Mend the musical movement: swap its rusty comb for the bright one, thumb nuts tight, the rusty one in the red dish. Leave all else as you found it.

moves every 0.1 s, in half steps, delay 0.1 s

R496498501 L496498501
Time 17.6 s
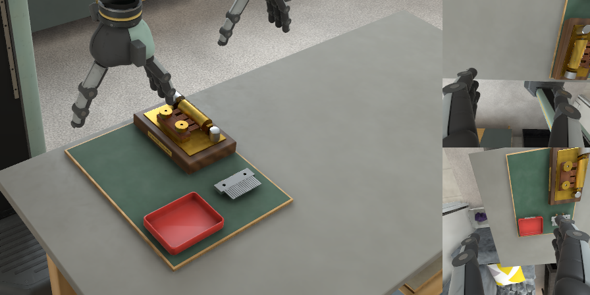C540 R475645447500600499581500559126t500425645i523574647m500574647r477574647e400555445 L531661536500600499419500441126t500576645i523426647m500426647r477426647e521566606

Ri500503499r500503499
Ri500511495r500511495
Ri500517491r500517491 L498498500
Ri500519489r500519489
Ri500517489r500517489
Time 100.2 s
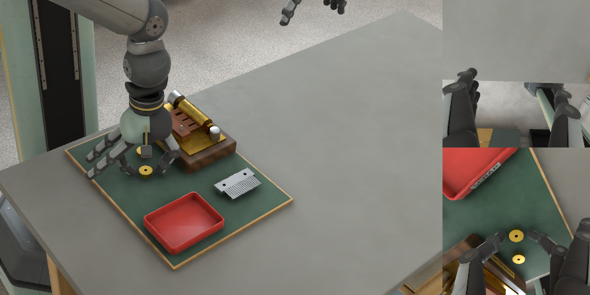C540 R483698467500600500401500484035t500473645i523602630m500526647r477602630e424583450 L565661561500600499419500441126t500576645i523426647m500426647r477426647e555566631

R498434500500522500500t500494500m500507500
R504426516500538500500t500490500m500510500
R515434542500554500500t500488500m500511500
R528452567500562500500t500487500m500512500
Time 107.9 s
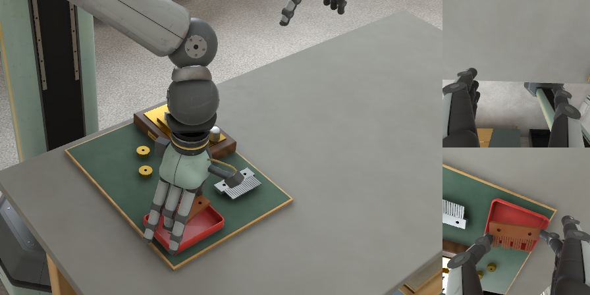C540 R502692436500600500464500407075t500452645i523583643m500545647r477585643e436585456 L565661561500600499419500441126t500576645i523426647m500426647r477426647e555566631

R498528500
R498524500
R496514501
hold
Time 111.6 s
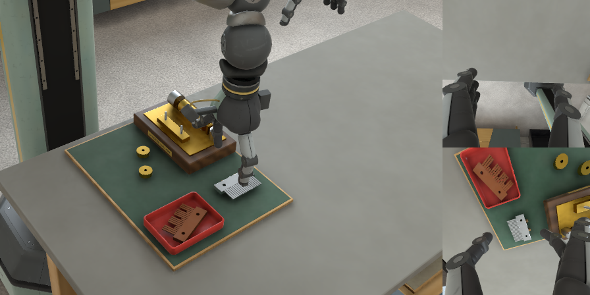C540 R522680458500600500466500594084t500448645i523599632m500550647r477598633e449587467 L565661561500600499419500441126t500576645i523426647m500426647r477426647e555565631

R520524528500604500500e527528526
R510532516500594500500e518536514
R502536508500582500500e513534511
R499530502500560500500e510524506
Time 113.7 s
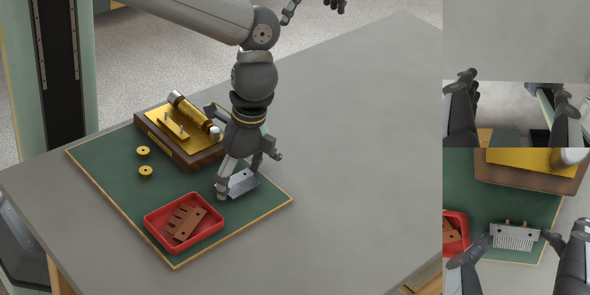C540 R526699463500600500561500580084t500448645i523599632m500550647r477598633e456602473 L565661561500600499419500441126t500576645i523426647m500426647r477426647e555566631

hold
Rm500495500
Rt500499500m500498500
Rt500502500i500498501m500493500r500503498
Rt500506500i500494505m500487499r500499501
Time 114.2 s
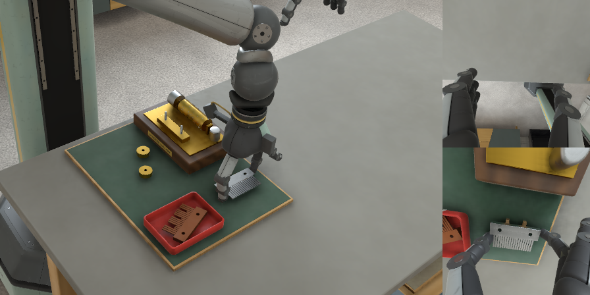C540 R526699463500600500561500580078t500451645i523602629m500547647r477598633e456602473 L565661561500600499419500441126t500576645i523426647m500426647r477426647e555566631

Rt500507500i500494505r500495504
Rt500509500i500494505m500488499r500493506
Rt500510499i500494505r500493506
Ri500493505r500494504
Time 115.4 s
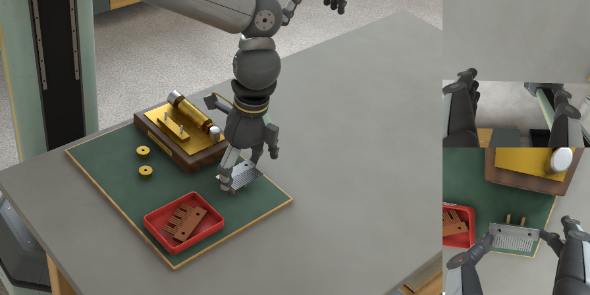C540 R527691463500600500555500584075t500452645i523581644m500545646r477582643e456597472 L565661561500600499419500441126t500576645i523426647m500426647r477426647e555566631

R457448556500414500500
R441472577500408500500e463444474
R433488587502410500500e466454480
R430498590502414500500e474466486
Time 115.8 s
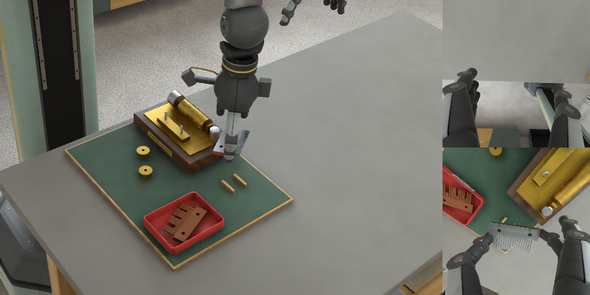C540 R519680474500600499498501600075t500452645i523579645m500545646r477579645e448583467 L565661561500600499419500441126t500576645i523426647m500426647r477426647e555566631

R432498590502416500500e482470494
R442500579500422500500
R454504561500430502500
R469510541500450502500
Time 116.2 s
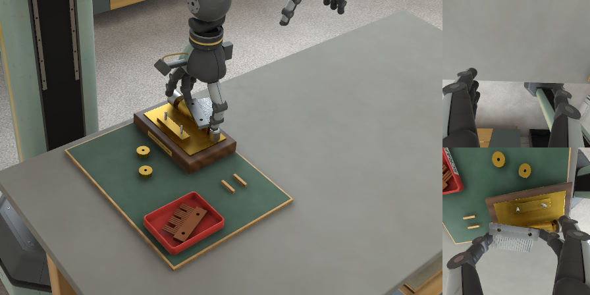C540 R505680493501600499439501579075t500452645i523579645m500545646r477579645e443576465 L565661561500600499419500441126t500576645i523426647m500426647r477426647e555566631

R481516523502470500500
R488512511502486500500
hold
hold
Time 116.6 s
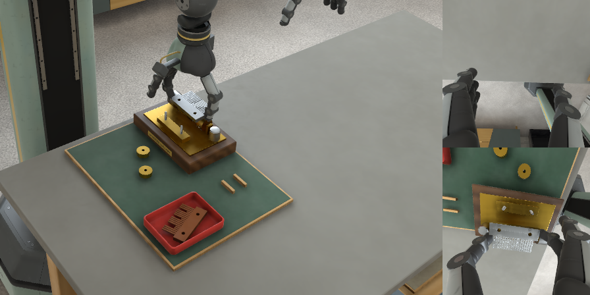C540 R501683499500600500420500560075t500452645i523579645m500545646r477579645e444575465 L565661561500600499419500441126t500576645i523426647m500426647r477426647e555566631

hold
hold
R487498491
R475498484500502500500
R470498479
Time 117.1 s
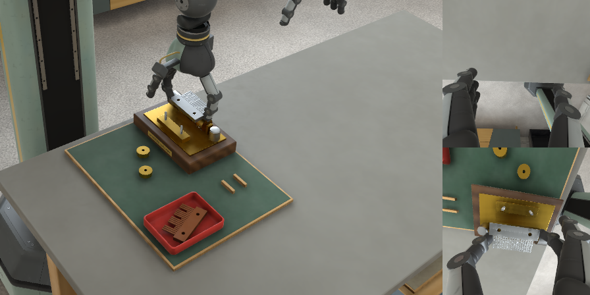C540 R500683498500600500420500560075t500452645i523579645m500545646r477579645e443575465 L565661561500600499419500441126t500576645i523426647m500426647r477426647e555566631

R472498480
R480502487
R490508494
hold
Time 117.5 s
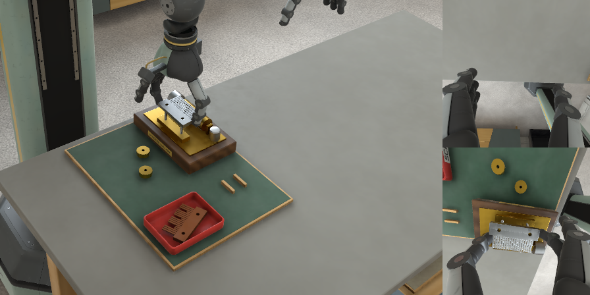C540 R495683494500600500421500561075t500452645i523579645m500545646r477579645e438575461 L565661561500600499419500441126t500576645i523426647m500426647r477426647e555566631

hold
hold
R496498501
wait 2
R498500500
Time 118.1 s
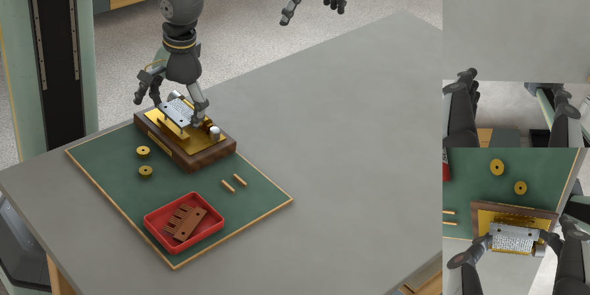C540 R495684494500600500421500561075t500452645i523579645m500545646r477579645e438576461 L565661561500600499419500441126t500576645i523426647m500426647r477426647e555566631

R498504500
R496508501
R496508501
R498508500
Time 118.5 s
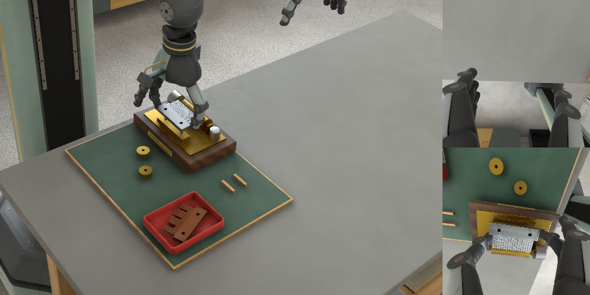C540 R495686494500600500421500561075t500452645i523579645m500545646r477579645e439577461 L565661561500600499419500441126t500576645i523426647m500426647r477426647e555566631

R498510500
R496510501
R496508501
R498508500
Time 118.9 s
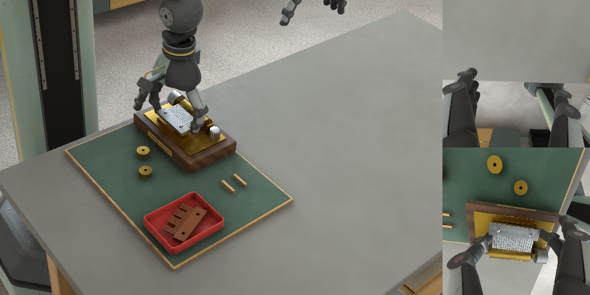C540 R495688494500600500421500561075t500452645i523579645m500545646r477579645e439578461 L565661561500600499419500441126t500576645i523426647m500426647r477426647e555566631

R498508500
R498506500
hold
hold
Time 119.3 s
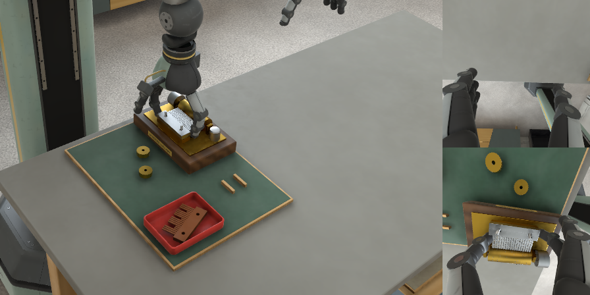C540 R495690494500600500421500561075t500452645i523579645m500545646r477579645e440580461 L565661561500600499419500441126t500576645i523426647m500426647r477426647e555566631

R496498499
hold
Rt500504500m500494500
Rt500501500m500500501
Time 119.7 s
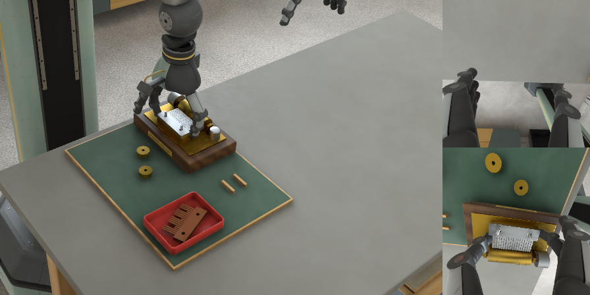C540 R495690494500600500421500561075t500452645i523579645m500545646r477579645e440580460 L565661561500600499419500441126t500576645i523426647m500426647r477426647e555566631

Rt500499500m500501500
hold
Rt500499500m500501499
Rt500499501m500501500
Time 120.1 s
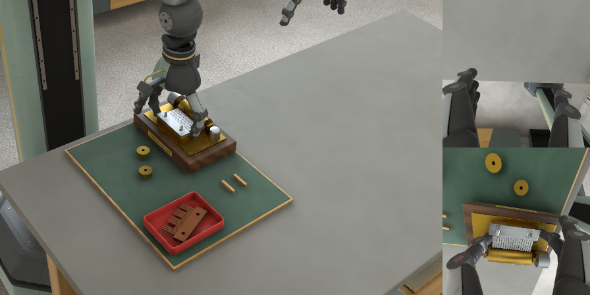C540 R495690494500600500421500561078t500450645i523579645m500547647r477579645e440580460 L565661561500600499419500441126t500576645i523426647m500426647r477426647e555566631

Rt500497501m500503500
Rt500497501
hold
Rt500495500i500511494m500504500r500511494
Rt500494499i500514492m500507500r500514492
Rt500494499i500518488m500506500r500517489
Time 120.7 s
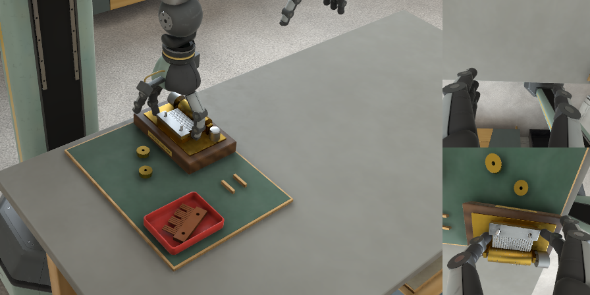C540 R495690494500600500421500561087t500446646i523583643m500551647r477583643e440580460 L565661561500600499419500441126t500576645i523426647m500426647r477426647e555566631

Ri500513491r500513491
Rt500498500i500510492r500511492
R498488500i500506495r500507494
R498470500t500502500i500504497e497478505
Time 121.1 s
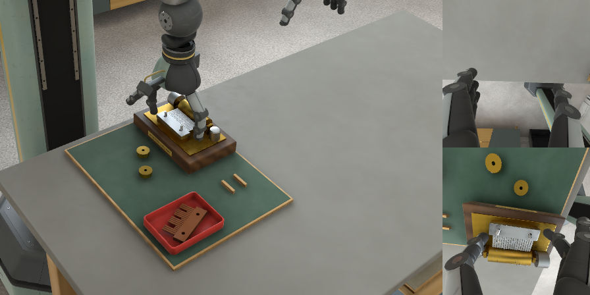C540 R495690494500600500421500561097t500440645i523599632m500555647r477600631e440580460 L565661561500600499419500441126t500576645i523426647m500426647r477426647e555566631

R495448495500492500500i500503498m500496500r500501499e486460503
R490432486500474500500t500505500m500493500e476448502
R479438460500458500500t500508500m500490500
R464466425500448500500t500511500m500489500
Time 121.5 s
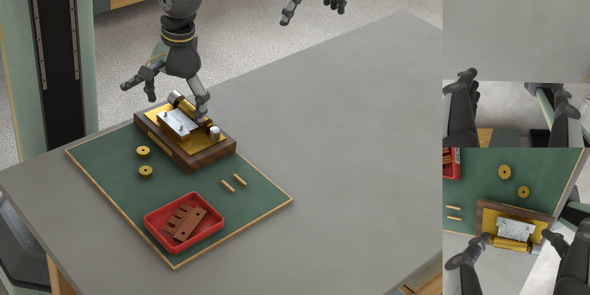C540 R494678492500600500413500550090t500443645i523603629m500551647r477600632e436572461 L565661561500600499419500441126t500576645i523426647m500426647r477426647e555566631

R452492401502442500500t500510500m500488500
R450506393502438500500t500508500m500488500
R460528415500442500500t500506500m500488500r500502498
R476554455500450500500t500507500m500488500e498516492
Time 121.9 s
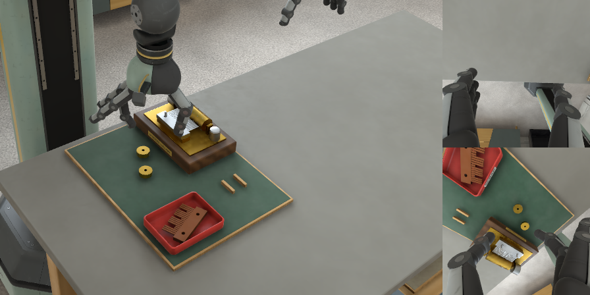C540 R484677470500600500400500509067t500453645i523602630m500538647r477600631e423566455 L565661561500600499419500441126t500576645i523426647m500426647r477426647e555566631

R490562484498460500500t500507500m500490500e515530494
R497552495498472500500t500508500m500495500e514544488
R496532499500486500500t500510500m500496500e505538488
R494512501500494500500t500511500e503518495
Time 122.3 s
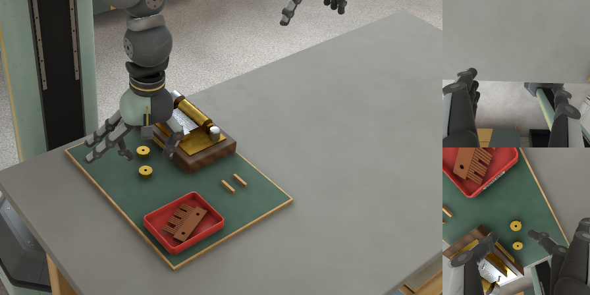C540 R482689467499600500402499482049t500461645i523602630m500528647r477600632e423573452 L565662561500600499419499441126t500576645i523426647m500426647r477426647e555566631

R496500501t500502500
Rt500504499i500499501m500493499r500501499
Ri500501499m500499500r500503497
Rt500506499m500501500r500503497
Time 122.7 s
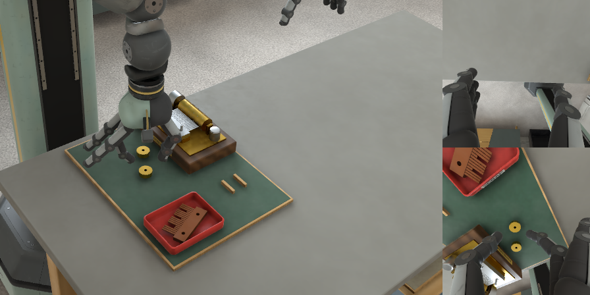C540 R482690467499600500402499481039t500467645i523602630m500523646r477599632e423575452 L565661561500600499419500441126t500576645i523426647m500426647r477426647e555566631

Rt500505500i500501499
Rt500501500m500501500
Rt500502500i500499500m500494499r500502498
R498506500t500502500i500501499m500501500r500503497
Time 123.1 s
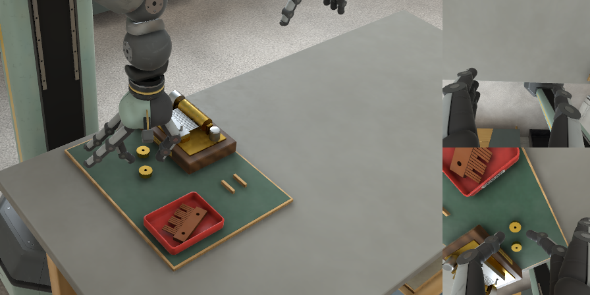C540 R482690467499600500402499481036t500471645i523601631m500525646r477599632e423575452 L565661561500600499419500441126t500576645i523426647m500426647r477426647e555566631

R500520502t500504499m500496499r500503497
R500528502t500501500i500504496m500503500
R499528502
R499526502i500504496m500503501
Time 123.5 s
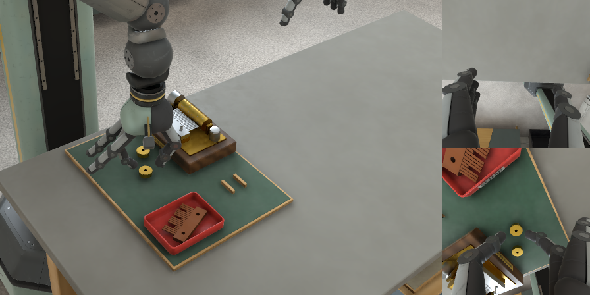C540 R483695467499600500402499481032t500473644i523600632m500523646r477598633e424577452 L565661561500600499419500441126t500576645i523426647m500426647r477426647e555566631

R498522500
R498516500i500504496
hold
hold
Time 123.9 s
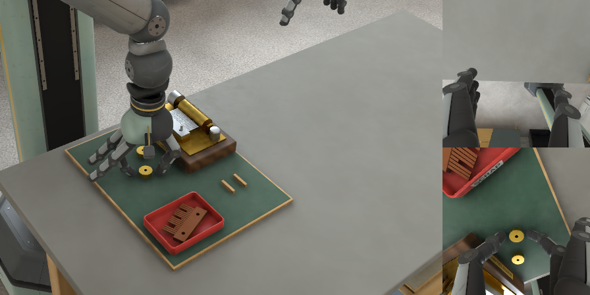C540 R483699467499600500402499481035t500473645i523600632m500526647r477598633e426581451 L565661561500600499419500441126t500576645i523426647m500426647r477426647e555566631

Rt500501500i500503497m500498500r500504496
Rt500505500m500495500
Rt500508500m500495500
Rt500504500m500495500
Rt500504500m500495500
